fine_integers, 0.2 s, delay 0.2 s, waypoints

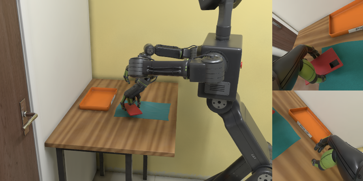R 549 -312 92, 0 1 -100, 90 43 1, 28, tips 15 25 124, 24 68 126, 6 68 125, -10 40 66, -21 39 60. L 466 -32 54, -1 1 -100, -79 -61 0, 64, tips 14 -5 124, 24 -83 126, 6 -84 125, -10 -43 56, -22 -42 51. Base. Camera -39 1510 821, 27 -88 -38, -95 -30 0
54885,-31194,9220,-16804,-26493,-136,2812,1507,2523,12432,2365,6844,12579,640,6826,12507,-979,4022,6630,-2115,3912,5984,46586,-3180,5378,-28158,13881,107,6405,1402,-450,12421,2372,-8342,12558,625,-8369,12518,-1013,-4326,5571,-2201,-4179,5115,0,0,0

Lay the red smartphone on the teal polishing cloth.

54991,-31290,9226,-16816,-26475,-164,2806,1521,2498,12435,2385,6891,12529,635,6791,12520,-986,3979,6554,-2055,3861,5992,44150,-8785,5389,-25756,17971,92,4976,1557,-3535,12032,2256,-6839,12413,602,-7031,12272,-1024,-4353,5544,-2125,-4095,5086,-5,-18,-2
